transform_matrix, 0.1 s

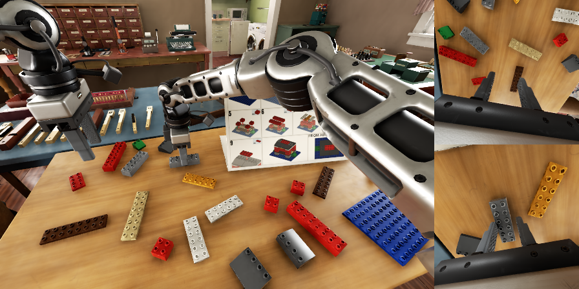R 556 -40 33, 0 0 -100, -100 7 0, 38. L 474 147 179, 0 0 -100, -100 0 0, 46. Base. Camera 123 -24 409, 76 -22 -62, -28 -96 0
right matrix: -0.066 -0.998 -0.001 0.556 -0.998 0.066 0.001 -0.040 -0.001 0.002 -1.000 0.033; gripper: 0.038
left matrix: 0.001 -1.000 -0.002 0.474 -1.000 -0.001 0.001 0.147 -0.001 0.002 -1.000 0.179; gripper: 0.046
base: 0.000 0.000 0.000

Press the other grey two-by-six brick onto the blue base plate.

right matrix: -0.066 -0.998 -0.001 0.556 -0.998 0.066 0.001 -0.040 -0.001 0.001 -1.000 0.031; gripper: 0.024
